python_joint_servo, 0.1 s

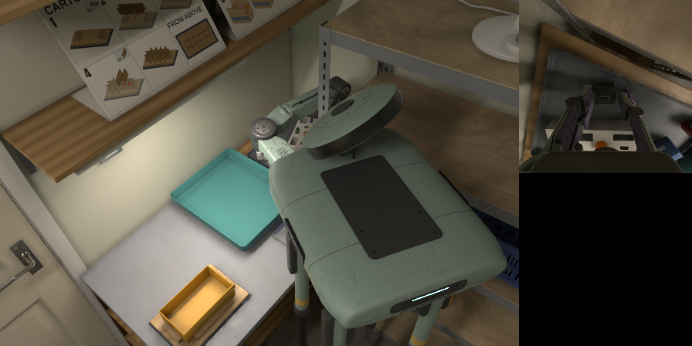R joints -20 98 87 95 -98 -92 51, 697 -250 63, 0 0 -100, -80 59 0, 43. Torso joints 617. Base. Camera -563 380 1300, 68 -15 -71, -30 -95 -9
arm.servo_j([-0.353, 1.716, 1.518, 1.665, -1.716, -1.607, 0.889])
arm.gripper.move(0.043)
torso.move(0.617)
base.move(0.000, 0.000, 0.000)

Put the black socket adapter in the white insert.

arm.servo_j([-0.355, 1.702, 1.528, 1.671, -1.701, -1.597, 0.886])
